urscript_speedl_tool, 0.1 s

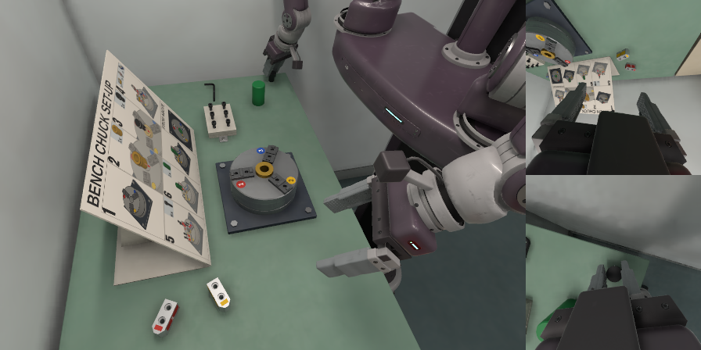R 49 583 941, -25 92 30, 77 0 64, 29. L 110 376 208, -66 74 11, -22 -6 -97, 94. Base. Camera 624, 3 77 63, 100 -4 0

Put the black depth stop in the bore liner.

speedl(in_tool([0.007, 0.000, -0.008, 0.00, 0.00, 0.00]), a=5) # right
rq_move(255) # right
speedl(in_tool([0.000, 0.000, 0.000, 0.00, 0.00, 0.00]), a=5) # left
rq_move(0) # left
set_base([0.000, 0.000, 0.00])
